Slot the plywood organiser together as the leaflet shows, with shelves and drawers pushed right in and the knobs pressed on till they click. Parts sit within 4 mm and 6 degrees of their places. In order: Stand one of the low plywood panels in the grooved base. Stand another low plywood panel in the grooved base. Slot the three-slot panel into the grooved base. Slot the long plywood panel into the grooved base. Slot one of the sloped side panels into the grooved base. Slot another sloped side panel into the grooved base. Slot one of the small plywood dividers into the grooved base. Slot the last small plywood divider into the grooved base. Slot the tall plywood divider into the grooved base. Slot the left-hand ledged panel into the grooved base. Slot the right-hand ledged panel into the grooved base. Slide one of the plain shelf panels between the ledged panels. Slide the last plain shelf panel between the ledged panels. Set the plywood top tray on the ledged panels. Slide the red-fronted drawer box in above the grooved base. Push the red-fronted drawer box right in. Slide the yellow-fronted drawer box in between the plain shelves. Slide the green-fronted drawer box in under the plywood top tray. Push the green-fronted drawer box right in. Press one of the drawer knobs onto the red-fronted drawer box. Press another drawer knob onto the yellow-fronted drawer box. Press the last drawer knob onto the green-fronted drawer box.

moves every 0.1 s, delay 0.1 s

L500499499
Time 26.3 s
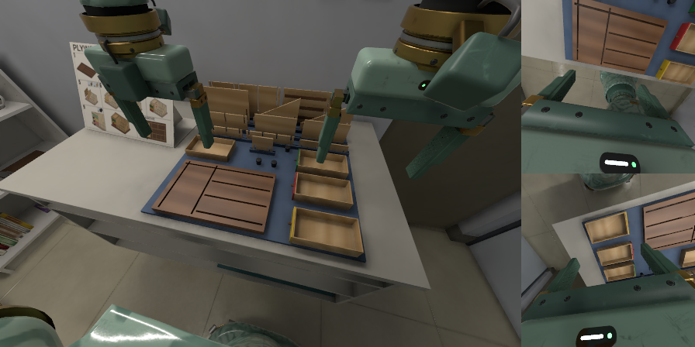C548 R534544294499600500403499525110e599497263 L461545311500600501597500475110e391504295 E514548

R500497499 L500497499
R500490498e499491497 L500491498e500488495
R499482498501500500500e498483494 L500483498501500500500e500478491
R499476497e496477492 L499476497e500472489
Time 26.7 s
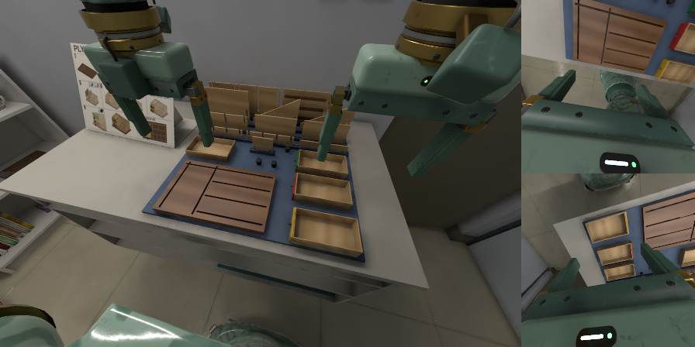C548 R534543295499600500403499525110e599498263 L461544312500600501597500475110e392504295 E514548

R499473497e496475491 L499472498e501472490
R500474500e496475492 L500474500e501472491
R500477500e496477493 L500477500e501474492
R500479499e496479494 L500479499e501476493
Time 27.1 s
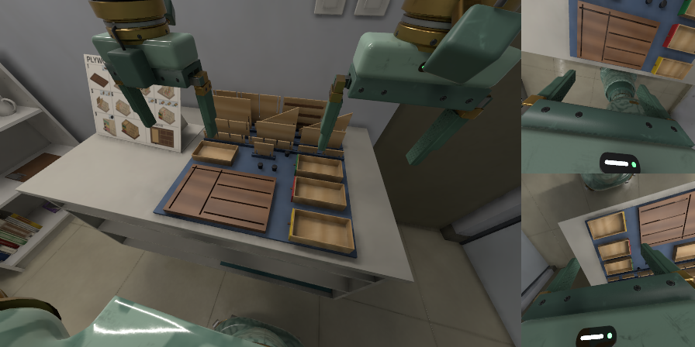C548 R535542299499600501403499525110e598497264 L462543316500600502597500475110e393501296 E514548

R500479499e496479494 L500479500e501477494
R500480500e497479494 L500480500e501478495
R500479501e496478494 L500479500e501476494
R500479500e496478495 L500479500e501476494
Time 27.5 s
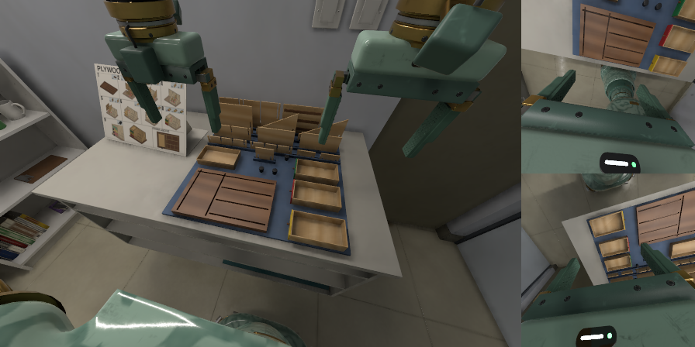C548 R536542303499600501403499525110e598497265 L463543320500600502597500475110e395500297 E514548

R500480500e497478495 L500480500e502476495
R500484501e497480496 L500484500e501477496
R500491501e498487498 L501491501e501484497
R500497500499500500500 L501497501499500500500
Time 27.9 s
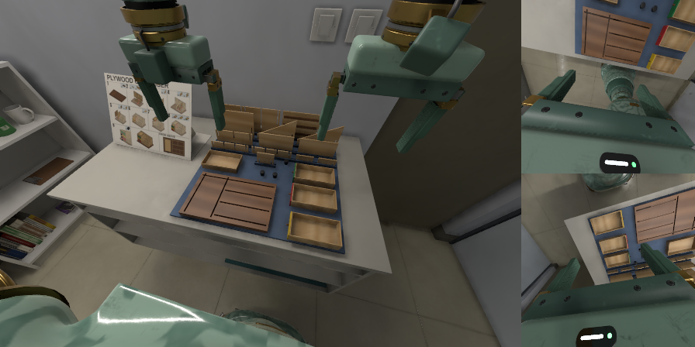C548 R537544307499600501403499525110e597497267 L464545324500600502597500475110e397500299 E514548

L500500501
hold
hold
hold
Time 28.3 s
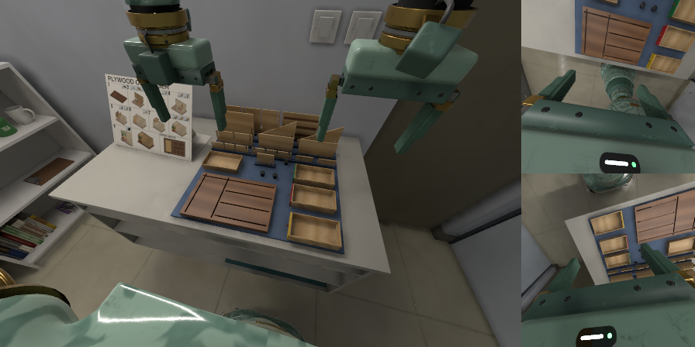C548 R537544307499600500403499525110e597497267 L464546325500600500597500475110e397498298 E514548

B501501502
B503503509
B506507520
B510511532
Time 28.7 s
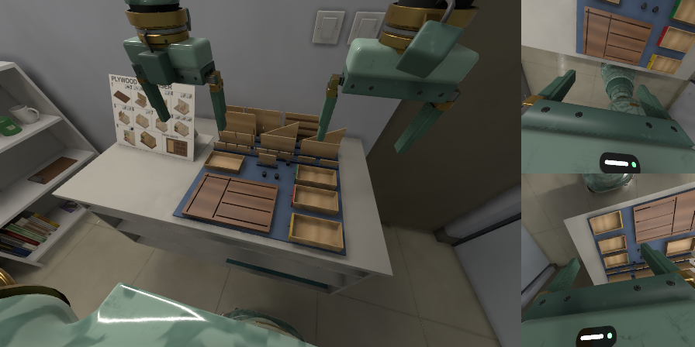C548 R537544307499600500403499525110e597497266 L464545325500600501597500475110e397498299 E514548

B514516544
B517519553
B519522562
B521526570
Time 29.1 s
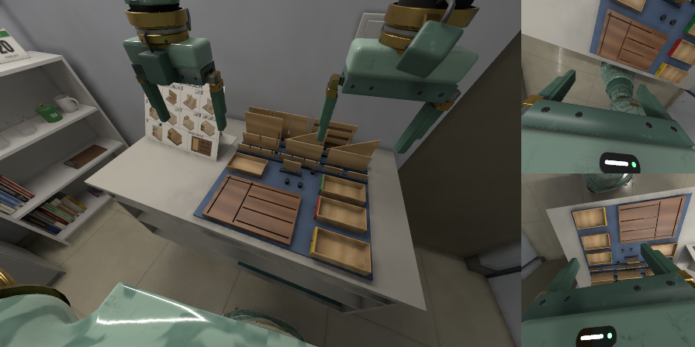C548 R537544307499600500403499525110e597497267 L464545325500600501597500475110e397498299 E514548

R499499500 B523528575
B524529579
B524530580
B525530581
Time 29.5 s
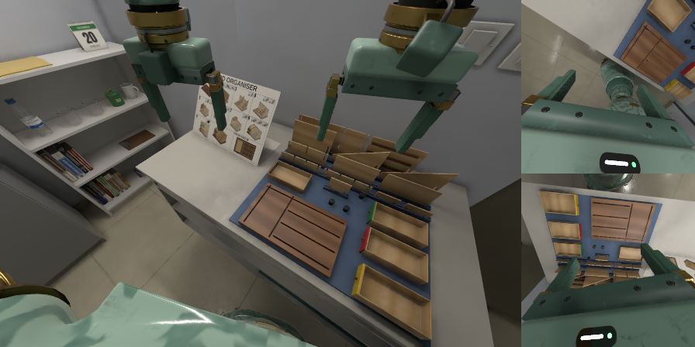C548 R537544307499600500403499525110e599497262 L464546325500600501597500475110e401498299 E514548

B525529580
B523528576
B522527572
B520524564
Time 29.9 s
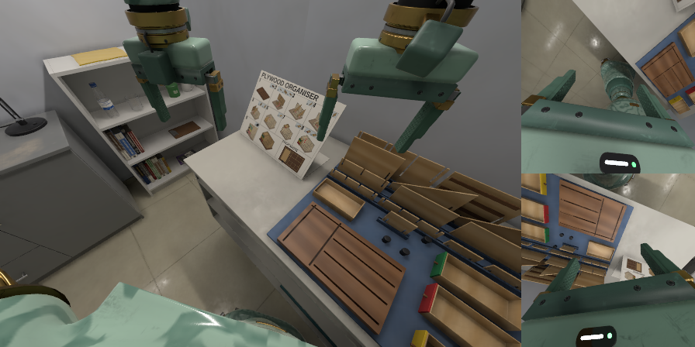C548 R537544307499600500403499525110e599497262 L464546325500600501597500475110e400498299 E514548

B517520556
B514516546
B511513535
B508509524
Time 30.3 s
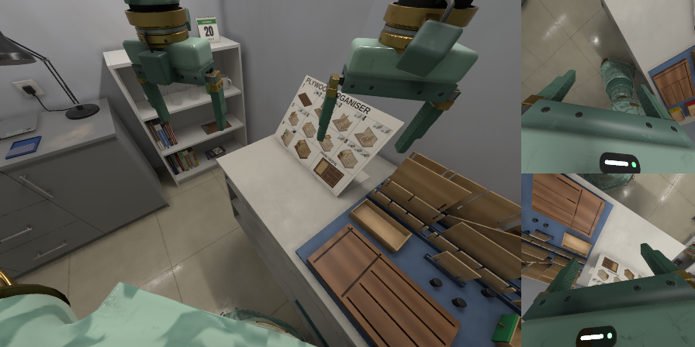C548 R537544307500600500403500525110e597497267 L464546325500600501597500475110e397498298 E514548

B504504512
hold
hold
hold
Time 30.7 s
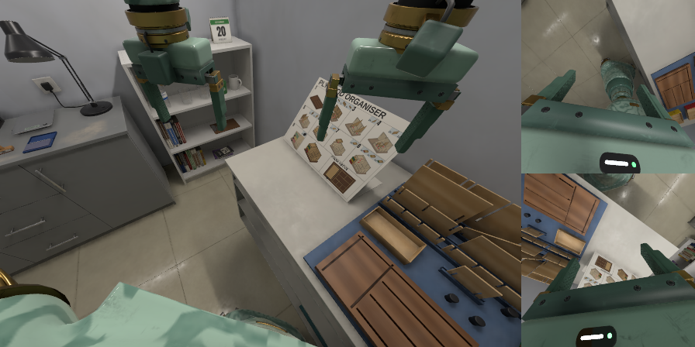C548 R537544307499600500403500525110e597497267 L464545325500600501597500475110e397498299 E514548

hold
hold
E490500
E468499
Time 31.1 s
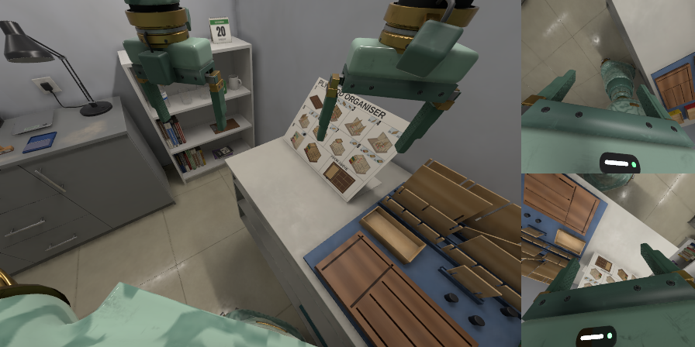C548 R537544307499600500403499525110e597497267 L464546325500600501597500475110e397498298 E514548

E437498
E404496
E375495
E354495
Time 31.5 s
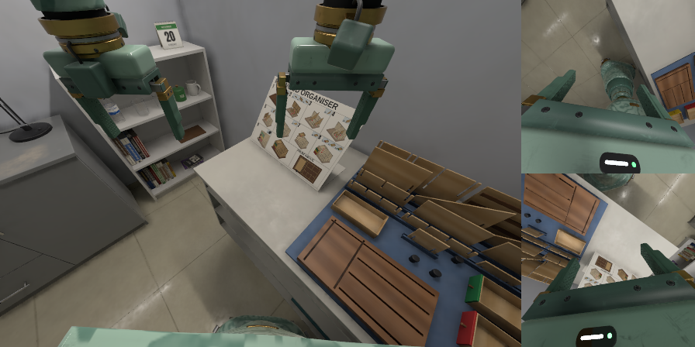C548 R515544315499600500400499498110e584497292 L440546313500600501600500502110e383499269 E499548

E343495
E344495
E356495
E377495
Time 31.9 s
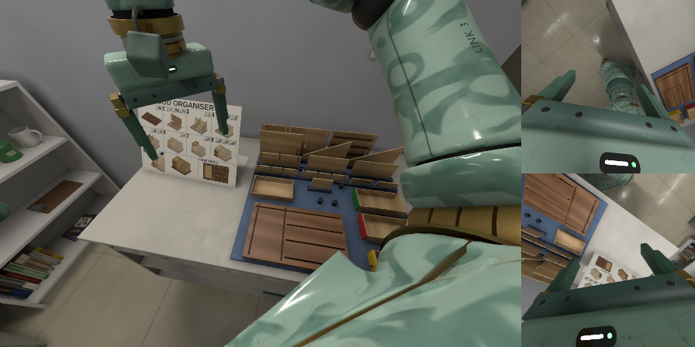C546 R461545309500600499421499438110e529497332 L402546262499600500579500562110e382499193 E462547

E407496
E442498
hold
hold
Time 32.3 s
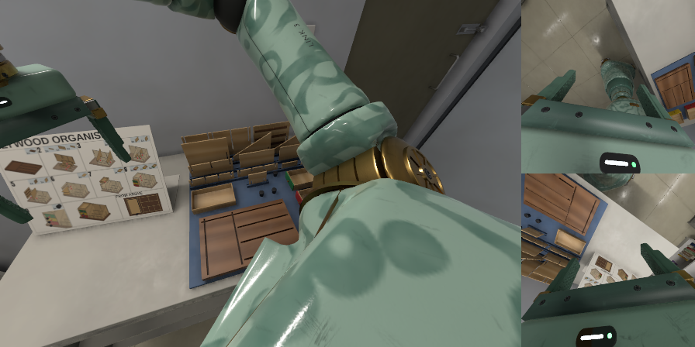C546 R434545289500600499450499413110e488498336 L397546224499600500550500587110e405499152 E440546

hold
hold
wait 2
R501503504500503500460
R502507508500507500460
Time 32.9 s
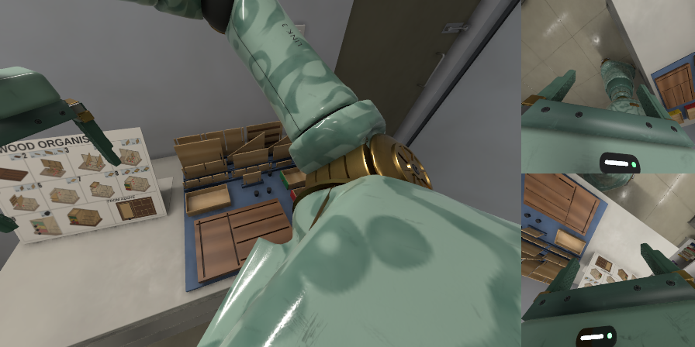C546 R432545288500600499452499412110e486498336 L398546221499600500548500588110e407499150 E438546

R503512514500513500460
R503515518500517500460
R503516521500519500460
R504517521500519500484
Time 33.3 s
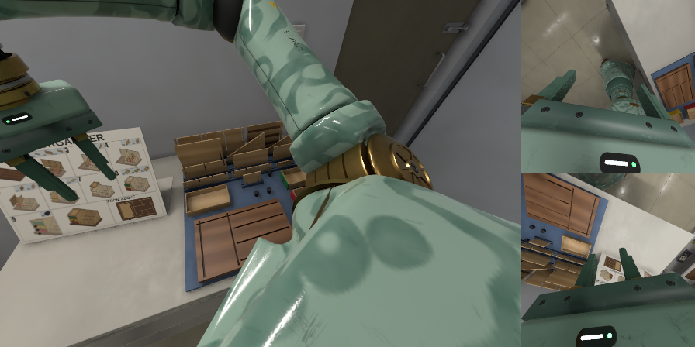C546 R433551294500600499435499424029e488501340 L398546221499600500548500588110e407499150 E438546

R504516522501519501500
R504516522501519500500
R504516522500519500500
R504516522500519500500
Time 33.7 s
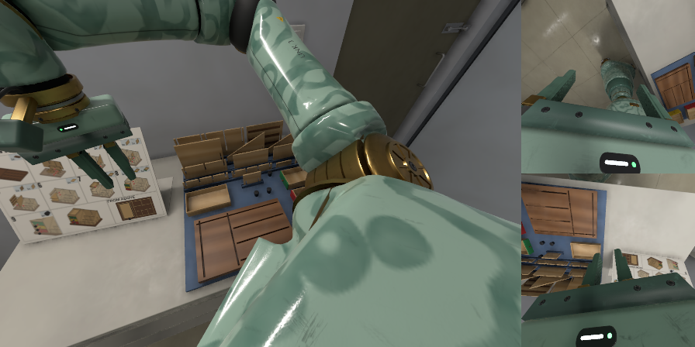C546 R435558303500600500417500444024e493506345 L398546221499600500548500588110e407499150 E438546

R504516523500520500500
R503515523501519500500
R503516523501519501500
R504516523500519501500
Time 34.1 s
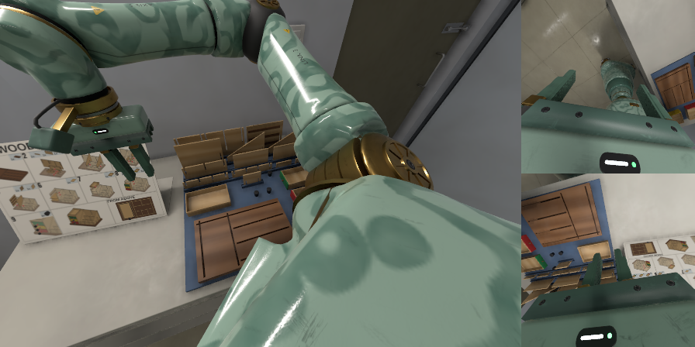C546 R436565313500600500405500470024e498511350 L398546221499600500548500588110e407499150 E438546

R504516523500520500500
R504516523500519500500
R504517523500519500500
R504517524500519500500
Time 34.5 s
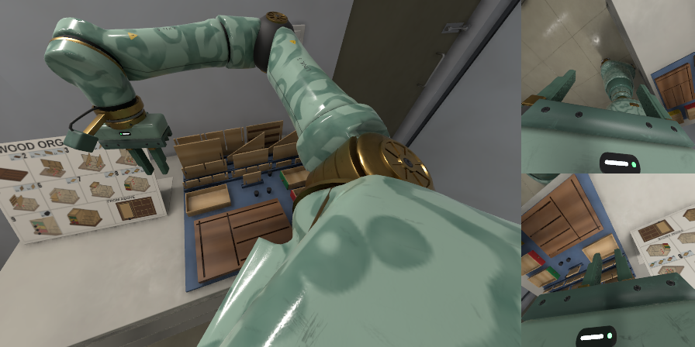C546 R438571322500600500400500494024e503516354 L398546221499600500548500588110e407499150 E438546

R504518524501520500500
R503518524501520501500
R503519523500519501500
R503519523500519500500
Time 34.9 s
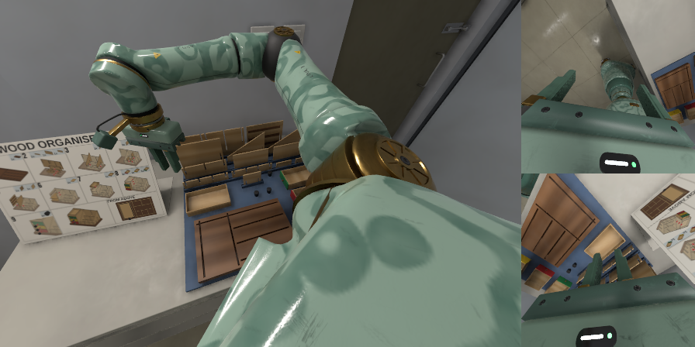C546 R439580333499600500403499526024e507521357 L398546221499600500548500588110e407499150 E438546

R504519523500519500500
R504519522500519500500
R503520522500519500500
R503522522500519500500
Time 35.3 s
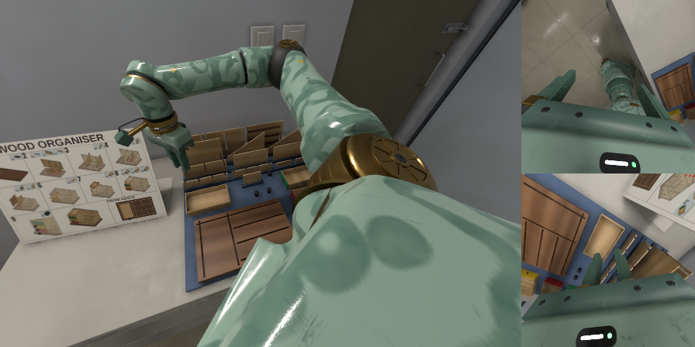C546 R441588343500600500414500552024e511526358 L398546221499600500548500588110e407499150 E438546

R503523522500520501500
R503523521500519501500
R503523520500519500500
R503524520500519500500
